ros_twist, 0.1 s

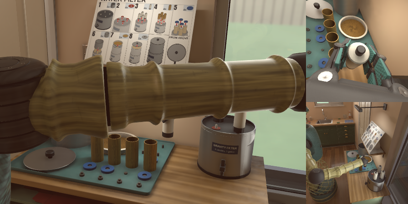R 815 -243 226, 29 69 -67, 92 -39 0, 42. Base. Camera -293 -593 631, 89 33 -30, 36 -93 3

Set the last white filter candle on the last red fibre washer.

twist: {linear: {x: -0.035, y: -0.183, z: 0.160}, angular: {x: -0.03, y: 0.02, z: -0.42}}
gripper: {position: 0.030}
cmd_vel: {linear: {x: 0.000, y: 0.000}, angular: {z: 0.00}}
